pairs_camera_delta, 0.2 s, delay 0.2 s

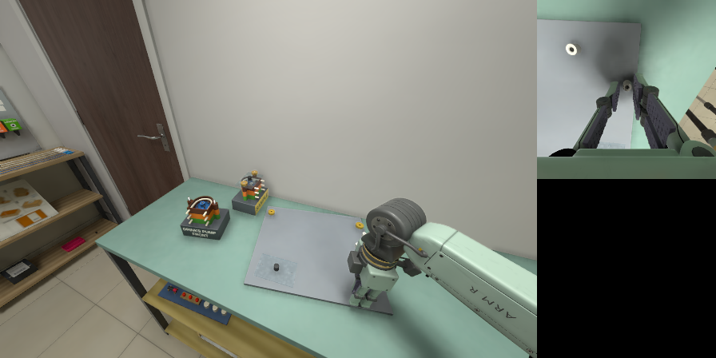R 224 284 445, 0 85 52, -16 51 -84, 21. Base. Camera 1313, 0 -86 -52

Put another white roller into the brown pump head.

position x=+0 y=+5 z=+3 grip=-12
